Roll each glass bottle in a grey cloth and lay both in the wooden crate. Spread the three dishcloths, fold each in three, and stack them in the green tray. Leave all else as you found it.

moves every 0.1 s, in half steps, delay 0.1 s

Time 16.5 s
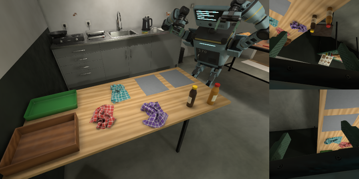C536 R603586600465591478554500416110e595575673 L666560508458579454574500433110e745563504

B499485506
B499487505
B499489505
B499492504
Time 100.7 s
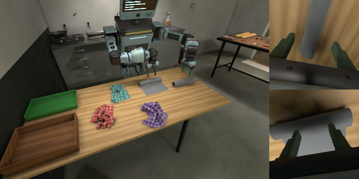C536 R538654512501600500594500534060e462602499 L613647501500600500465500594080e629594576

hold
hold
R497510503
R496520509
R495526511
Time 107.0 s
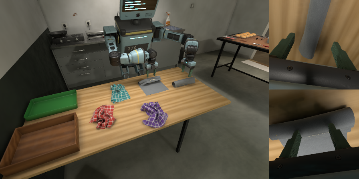C536 R537657516500600500594500534060e461603499 L613647501500600500465500594080e629594576

R495510511
R495510511
R497510512
R498506508
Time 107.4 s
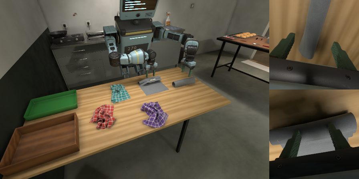C536 R536659518500600500594500534060e461605499 L613647501500600500465500594080e629594576

hold
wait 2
R500502500
R500504500
R500506500
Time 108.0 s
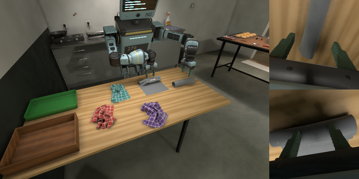C536 R536660519500600500594500534060e461605499 L613647501500600500465500594080e629594576

R500506500
R500504500
R500504500
R501504496
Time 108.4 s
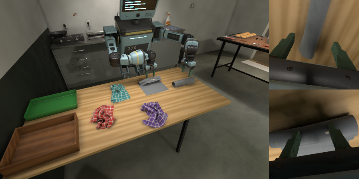C536 R536661519500600500594500534060e460606500 L613647501500600500465500594080e629594576

R505504489
R507502481
R507500479
R507500481
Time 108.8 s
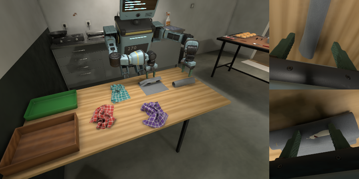C536 R536662517500600500594500534060e461606500 L613647501500600500465500594080e629594576

R507502481
R507504479
R507504479
R507504479
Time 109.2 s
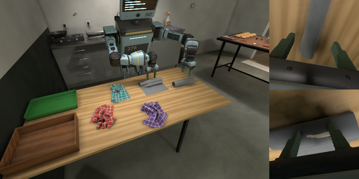C536 R538662513500600500594500534060e461605500 L612647501500600500465500594080e629594576

R507504479
R507504481
R509504481
R509506481
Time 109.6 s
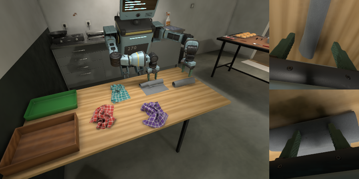C536 R539663508500600500594500534060e462605500 L613647501500600500465500594080e629594576

R507506479
R507506479
R507504481
R506504485
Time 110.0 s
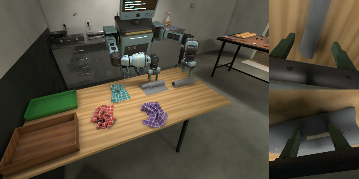C536 R541664504500600500594500534060e464605500 L613647501500600500465500594080e629594576

hold
R500500498
hold
hold
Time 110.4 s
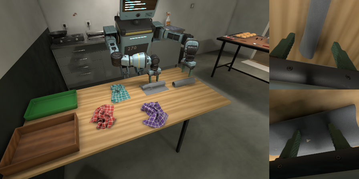C536 R542665502500600500594500534060e464605500 L613647501500600500465500594080e629594576

hold
R499484506500500502500
R498470508
R502466500
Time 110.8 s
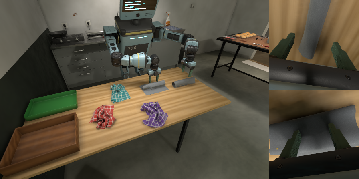C536 R542663503500600500594500534060e464605500 L613647501500600500465500594080e629594576

R504472491
R505474487500498500500
R506474483
R510484474
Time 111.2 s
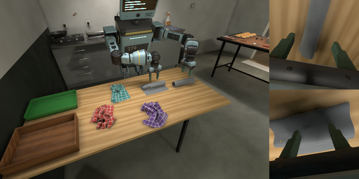C536 R542657501500600500594501535060e465601499 L613647501500600500465500594080e629594576

R515494464
R516498459
R514496458
R514498458
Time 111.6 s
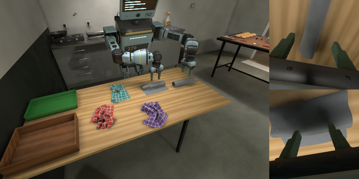C536 R545655494499600500594501535060e468599500 L613647501500600500465500594080e629594576

R514500458
R513508464
R511518472
R508524473
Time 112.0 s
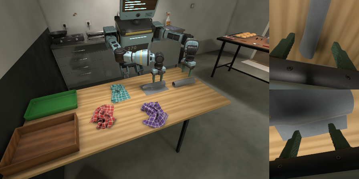C536 R548655486500600500594500535060e473598501 L613647501500600500465500594080e629594576

R508526475
R506532485
R501538496
R500542500
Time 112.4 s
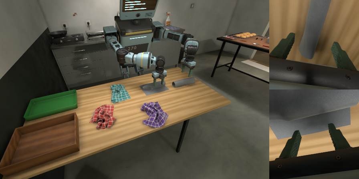C536 R550661481499600500594501535060e476600503 L613647501500600500465500594080e629594576

R500540502
R500524500
hold
hold
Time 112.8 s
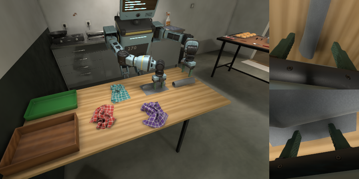C536 R550668481500600500594500535060e477603505 L613647501500600500465500594080e629594576

R500500502
hold
R497500503
R496500507
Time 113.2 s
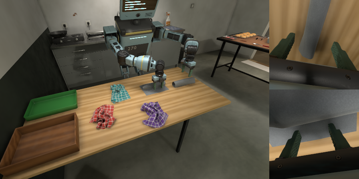C536 R550668481500600500594500535060e477604505 L613647501500600500465500594080e629594576

R496500507
R498500508
R498500510
R498500510
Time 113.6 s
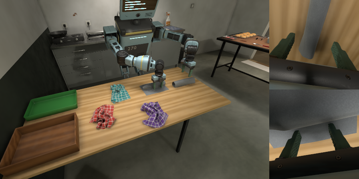C536 R549668483500600500594500535060e476604504 L612647501500600500465500594080e629594576

R496500509
R496500509
R498500510
R498500508
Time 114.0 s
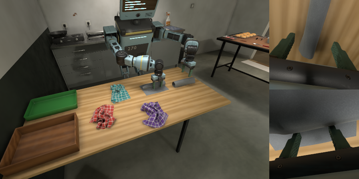C536 R548668485500600500594500535060e474604503 L613647501500600500465500594080e629594576

R498500508
R496500507
R496500509
R498500510
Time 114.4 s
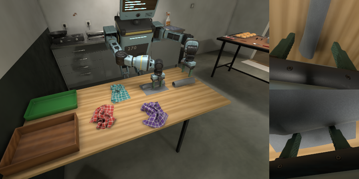C536 R548668487500600500594500535060e473604503 L613647501500600500465500594080e629594576

R498500510
R496500507
R496502507
R496502507
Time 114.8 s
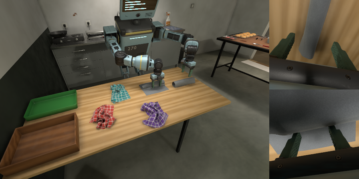C536 R547668489500600500594500535060e471605502 L613647501500600500465500594080e629594576

R498500510
R498500510
R498500510
R496500507
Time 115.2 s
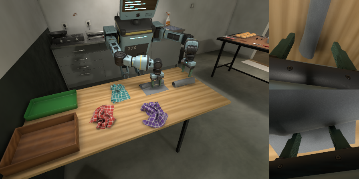C536 R546669491500600500594500535060e470605502 L613647501500600500465500594080e629594576

R496500509
R496500509
R498500508
R498500508
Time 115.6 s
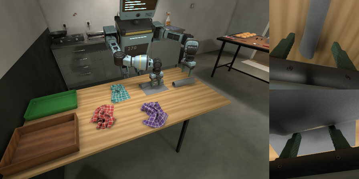C536 R546668492500600500594500535060e469605502 L612647501500600500465500594080e629594576

R496500507
R496500507
R499500506
hold
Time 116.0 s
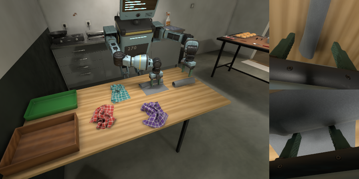C536 R545668494500600500594500535060e469605502 L613647501500600500465500594080e629594576

hold
hold
hold
R497500503
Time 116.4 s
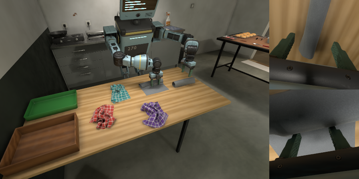C536 R545668494500600500594500535060e469605502 L613647501500600500465500594080e629594576

R497500505
R497500505
R498500508
R498502508
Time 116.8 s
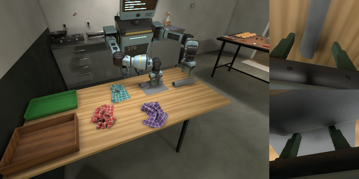C536 R544668495500600500594500535060e468605501 L612647501500600500465500594080e629594576

R498502508
R499500506
R499500506
R496500507
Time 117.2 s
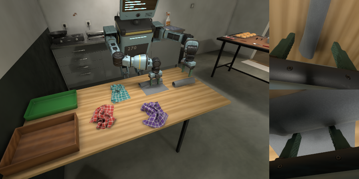C536 R544669497500600500594500535060e467606501 L613647501500600500465500594080e629594576

R496500507
R496500507
R499500506
R499500506
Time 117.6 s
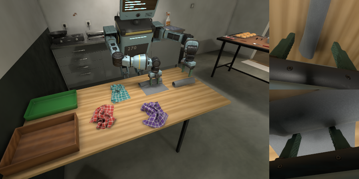C536 R543669498500600500594500535060e467606501 L613647501500600500465500594080e629594576

R498500508
R496500507
R497500505
R499500504
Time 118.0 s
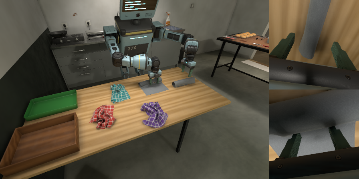C536 R543668500500600500594500535060e466606501 L613647501500600500465500594080e629594576

hold
hold
hold
hold
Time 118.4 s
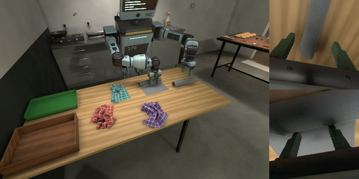C536 R543669500500600500594501535060e466606501 L613647501500600500465500594080e629594576

hold
hold
hold
hold
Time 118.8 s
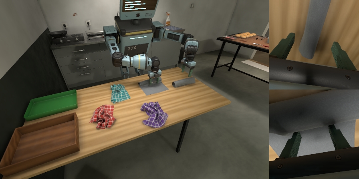C536 R543669500500600500594500535060e466606501 L613647501500600500465500594080e629594576

hold
hold
R501498494
R505492489
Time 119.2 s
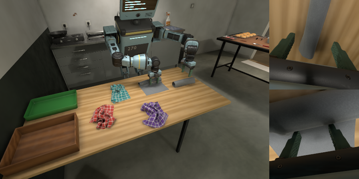C536 R543669500500600500594500535060e466606501 L613647501500600500465500594080e629594576

R504476491
R500462498
R500454500
R499456504
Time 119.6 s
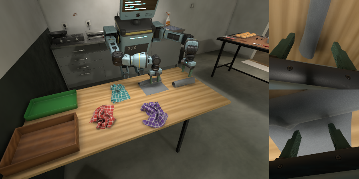C536 R543663499500600500594500535060e466604500 L613647501500600500465500594080e629594576

R497468512
R493480519
R490486524
R490486526
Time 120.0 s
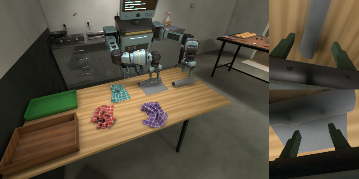C536 R542656502500600500594501535060e465600499 L613647501500600500465500594080e629594576

R488494532
R487504536
R487508538
R487508536
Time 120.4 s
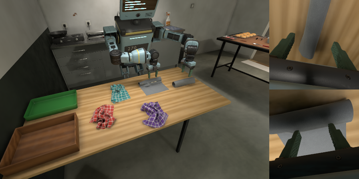C536 R540656509500600499594500535060e463600499 L613647501500600500465500594080e629594576

R491506522
hold
hold
hold
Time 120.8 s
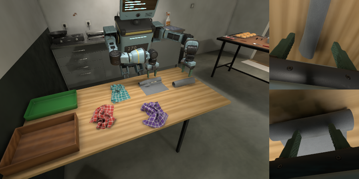C536 R538656512500600500594501535060e462602499 L612647501500600500465500594080e629594576

hold
hold
R502504500
R500508502
R500512502
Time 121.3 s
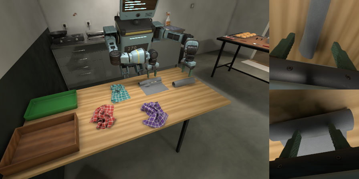C536 R538657513500600500594501535060e462602499 L613647501500600500465500594080e629594576

R500510502
R500508500
R500506500
R500506500
